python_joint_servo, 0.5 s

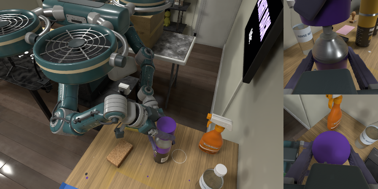R joints 48 59 -16 97 84 -84 -16, 442 -268 225, 56 44 -71, 61 -79 0, 63. L joints 61 -21 -87 50 -6 -24 72, 440 -277 127, 63 -73 -27, -75 -66 0, 65. Torso joints 610. Camera 490 -602 736, -27 63 -72, 92 39 0
right.servo_j([0.838, 1.025, -0.276, 1.694, 1.468, -1.461, -0.279])
right.gripper.move(0.063)
left.servo_j([1.072, -0.365, -1.526, 0.877, -0.102, -0.427, 1.256])
left.gripper.move(0.065)
torso.move(0.610)

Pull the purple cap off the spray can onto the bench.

right.servo_j([0.726, 1.130, -0.169, 1.620, 1.577, -1.453, -0.429])
right.gripper.move(0.053)
left.servo_j([1.071, -0.365, -1.525, 0.877, -0.104, -0.427, 1.257])
left.gripper.move(0.055)
